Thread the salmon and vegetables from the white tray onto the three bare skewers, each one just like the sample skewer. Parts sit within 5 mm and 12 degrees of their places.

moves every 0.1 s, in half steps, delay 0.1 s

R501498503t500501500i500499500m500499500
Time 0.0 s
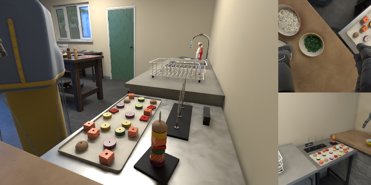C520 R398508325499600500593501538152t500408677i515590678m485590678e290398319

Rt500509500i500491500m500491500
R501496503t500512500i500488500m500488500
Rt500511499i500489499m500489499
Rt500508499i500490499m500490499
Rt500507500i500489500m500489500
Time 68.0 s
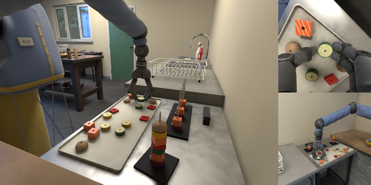C520 R501581447499600500597501525033t500471676i515527678m485527678e451457359

Rt500502499i500499499m500498499
Rt500505499i500498499m500496499
R499496502t500504499i500499499m500497499
R499478502t500504499i500498499m500497499e497486501
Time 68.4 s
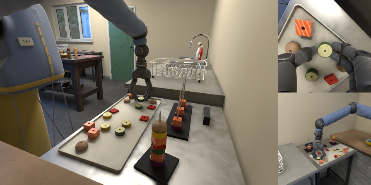C520 R501581447499600500597501525031t500472676i515525678m485526678e451457359

R499458502499498497500m500496499e494472500
R504434499499486497500t500504499i500497500e490460499
R513420494500474500500e487450502
R531420484499468502500e485444505
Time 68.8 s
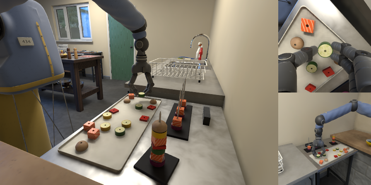C520 R503568446500600500594500534031t500472676i515525678m485526678e448447358

R549430475500466500500t500505499i500497499m500495499e490454511
R564438470500466500500e493462514
R574444465500466500500t500506499i500496499e497470520
R577446462500464500500e499470527
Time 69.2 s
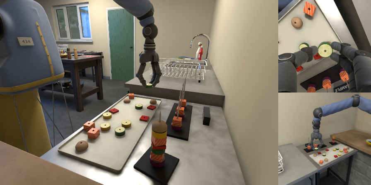C520 R514556441500600500584500554030t500472676i515525678m485525678e446439360

R577446462498464499500e499472532
R575446461498466499500e501474539
R575446463499466497500e504476544
R577448462499466497500e506480549
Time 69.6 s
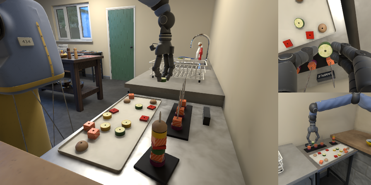C520 R531545432499600500567501575030t500473677i515525678m485525678e446432366

R577452462498466499500e511488559
R577464464498466499500e514500562
R569480467499468497500e520512562
R552494474499476497500
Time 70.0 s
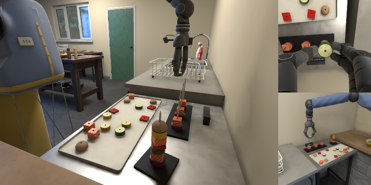C520 R550536423499600501543500590030t500473677i515525678m485525678e448429381

R534502482499486497500
R515502493498494499500
hold
R497498503
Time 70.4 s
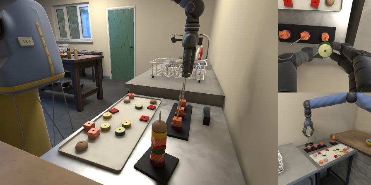C520 R555537420499600500537500593030t500473677i515525678m485525678e450431385

R497498503499500497500
hold
hold
hold
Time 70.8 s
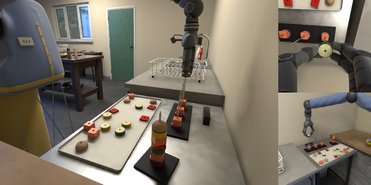C520 R555537420500600500537500593030t500473677i515525678m485525678e449431384

hold
hold
R497498503
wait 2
R497506501
R497516501501500503500
R497530503
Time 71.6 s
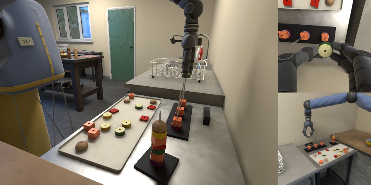C520 R555538420500600500537500593030t500473677i515525678m485525678e450431384

R499542504500500500500
R499556502
R497564501
R497566503
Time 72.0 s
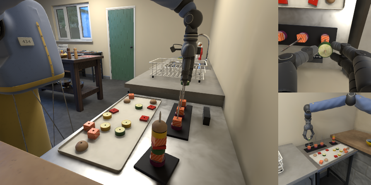C520 R555549420499600500537500593030t500473677i515525678m485525678e452437383

R497566503e515544501
R497560501
R499554504
R499540502
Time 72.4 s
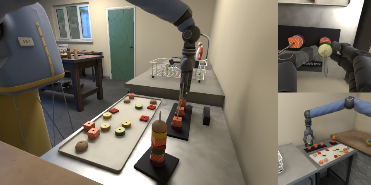C520 R555564420499600500537500593030t500473677i515525678m485525678e454447381

R497526501
R497510501
hold
hold
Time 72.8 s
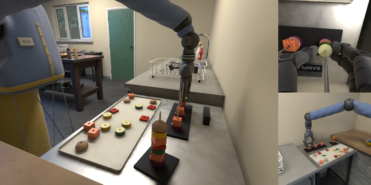C520 R555568420499600500537500593030t500473677i515525678m485525678e455449381

Rt500504498i500498499m500496499
R499496502t500501500i500499500m500499500
Rt500499500i500501500m500501500
R497492503t500498500i500502500m500502500
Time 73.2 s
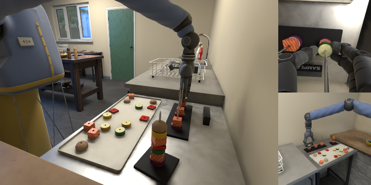C520 R555568420499600500537500593031t500472677i515525678m485526678e455449381

R494480504t500497500i500504500m500504500
R487468506t500496500i500505500m500504500
R463472514t500495500i500506500m500505500
R434484523e484476460
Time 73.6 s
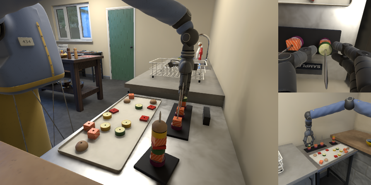C520 R553564421499600500537500593039t500468677i515529678m485530678e454446380

R410496519e476474441
R398502513e474478431
R390510505e471486426
R389508501e470490428
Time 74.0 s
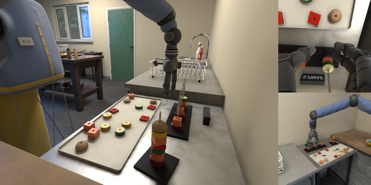C520 R531564424500600500537500593045t500466677i515533678m485533678e447438362

R390510499e471496432
R390510499e472498437
R394512499e475500444
R404510500e479504452
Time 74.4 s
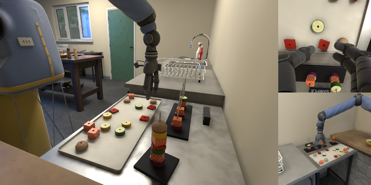C520 R510567423500600500537500593045t500466677i515533678m485533678e441436351

R434516502e489510471
R465524502
R487516502
hold
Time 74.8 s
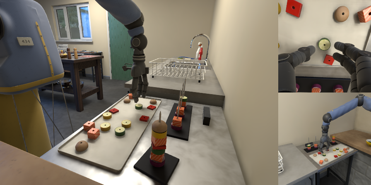C520 R498571422500600500537500593045t500466677i515533678m485533678e438438344

R497498501500500500500
hold
R499500504
R499512502
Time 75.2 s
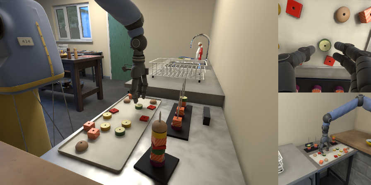C520 R498571422500600500537500593045t500466677i515533678m485533678e438438343

R499524502
R499534502499500502500
R499536502
R499530502
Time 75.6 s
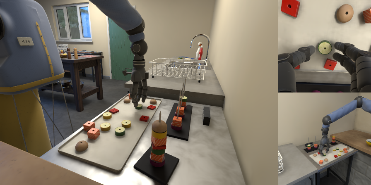C520 R498577422498600500537501593045t500466677i515533678m485533678e440441344

R497520501
hold
R499500502
hold
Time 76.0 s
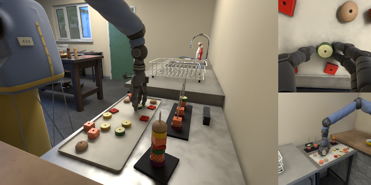C520 R498581422499600500537501593045t500466677i515533678m485533678e441445344

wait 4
R499496502
hold
hold
hold
Rt500505500i500495500m500494500
hold
Rt500505500i500495500
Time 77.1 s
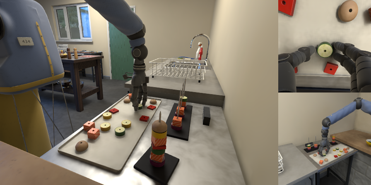C520 R498581422499600500537501593040t500468677i515531678m485530678e441445344

Rt500505500i500495500m500495500
Rt500501500i500499500m500499500
Rt500503499i500498499m500497499
Rt500504498i500498499m500496498
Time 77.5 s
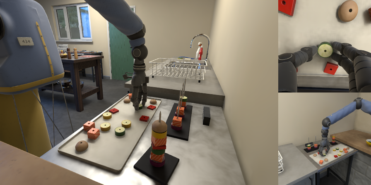C520 R498581422499600500537501593033t500471677i515527678m485527679e441445344

Rt500505499i500497500
R497486501i500497500m500496499e496492499
R497466501t500504499e492480499
R503442499t500504499i500497499e488470498
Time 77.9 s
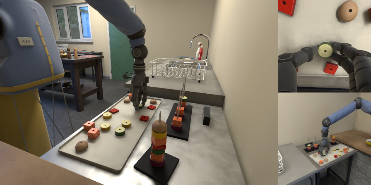C520 R498579422499600500537500593031t500473677i515526678m485526678e440442344

R512420496t500505499m500495499e482454498
R530410487
R549416477500500500500
R565428466i500497499
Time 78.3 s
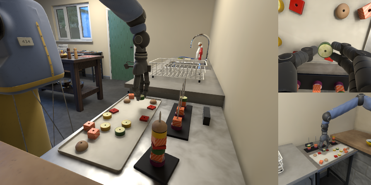C520 R502565420499600500537500593030t500473677i515525678m485525678e437434344

R574436460t500505498e498474518
R575438461m500495499e503476527
R575438461e506480530
R576438459e509484535
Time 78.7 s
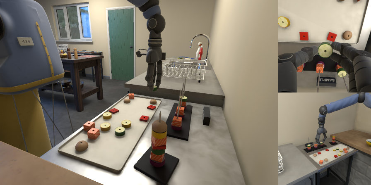C520 R519549411498600501537500593030t500473676i515525678m485525678e436427348

R576438459i500496499e513488541
R575450461e518496545
R576464459e525506549
R567482467e526516547
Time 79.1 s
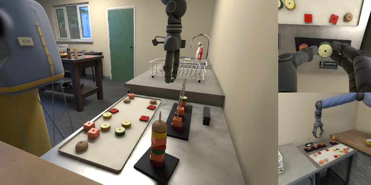C520 R534538403498600501537500593030t500473676i515525678m485525678e438424355

R547496476
R526502486
hold
R497498501499500497500
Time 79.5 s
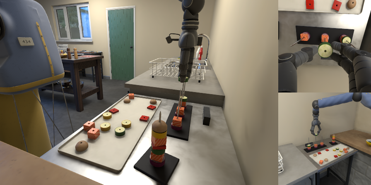C520 R546537397498600501537500593030t500473676i515525678m485525678e442427362

hold
hold
hold
hold
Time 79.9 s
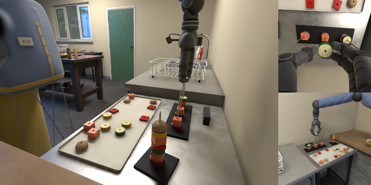C520 R546537397499600501537500593030t500473676i515525678m485525678e442427362

R501498504
hold
hold
hold
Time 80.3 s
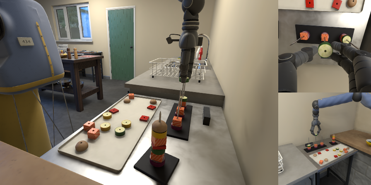C520 R546537397499600500537500593030t500473676i515525678m485525678e442427362

R497504501
R497514503
R497530503
R499542502
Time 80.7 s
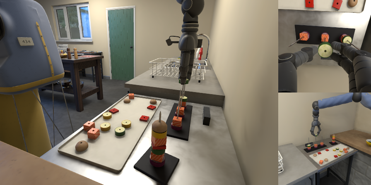C520 R546541397499600500537500593030t500473676i515525678m485525678e443429361

R499556502
R497564503
R497566503
R497566503e516542502
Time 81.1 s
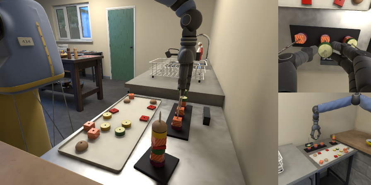C520 R546553397499600500537500593030t500473676i515525678m485525678e444435360

R499560504
R497554503
R497538501
R497526501
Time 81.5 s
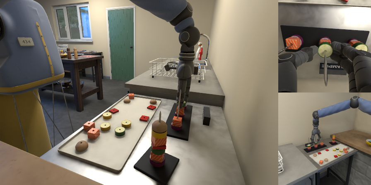C520 R546567397499600500537500593030t500473676i515525678m485525678e447444359

R497512503
hold
hold
R499496502
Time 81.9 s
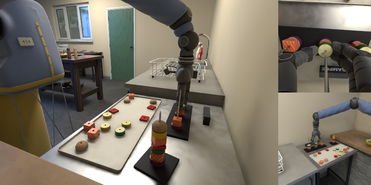C520 R546569397499600500537500593029t500473676i515525678m485525678e447445358

Rt500504499i500497499m500496499
Rt500501500i500499500m500499500
R499494504t500499500i500501500m500501500
Rt500498500i500502500m500502500
R497492501t500497500i500504500m500504500
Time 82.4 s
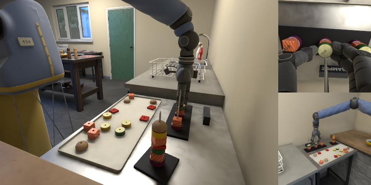C520 R546568397499600501537500593033t500471677i515526678m485527678e447445358

R495482502t500496500i500505500m500504500
R490470505t500495500i500505500m500505500
R467472516i500504500m500504500
R441482522500502500500e482480472
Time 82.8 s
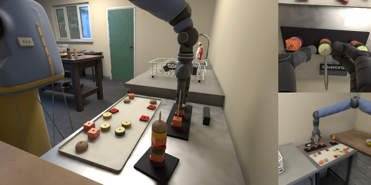C520 R544564398500600500537500593042t500467677i515531678m485531678e447443358

R419494512500512500500e473484450
R406498496500526500500
R404502472499538502500
R408506455501548503500
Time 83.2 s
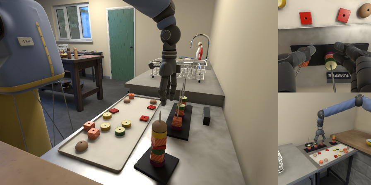C520 R527563398500600500549500587045t500466677i515533678m485533678e439438346

R413506446501552503500e449512412
R414506444501552503500
R411506445499552502500
R411506445499552502500
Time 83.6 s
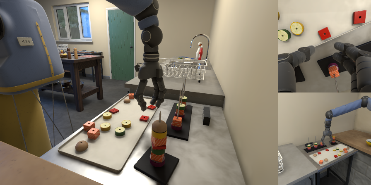C520 R508565386500600500578500563045t500466677i515533678m485533678e428439326

R414506444499552502500e436518422
R416506445502552501500e434516428
R419506448499550502500
R428506453499546502500
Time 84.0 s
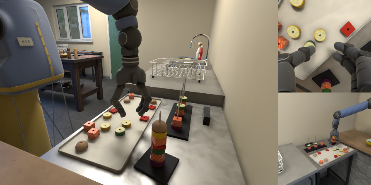C520 R490567373501600500596499528045t500466677i515533678m485533678e413443308

R451514470499536502500
R473520486499524502500
R490514499499512502500
hold
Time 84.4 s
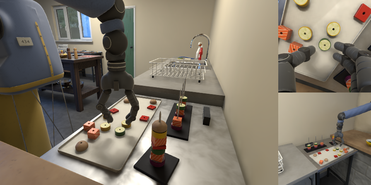C520 R481571367500600500600500504045t500466677i515533678m485533678e405447299

hold
R497496501500500500500
R497500501
R499510504498500499500
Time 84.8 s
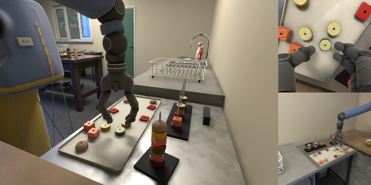C520 R480571367500600500600500504045t500466677i515533678m485533678e405447299

R499524504496500499500e513508507
R499532504494500498500
R499534502
R499530502
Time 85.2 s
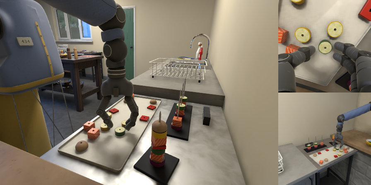C520 R481578367500600497600500504045t500466677i515533678m485533678e408450300

R497520501
R497508501
hold
hold
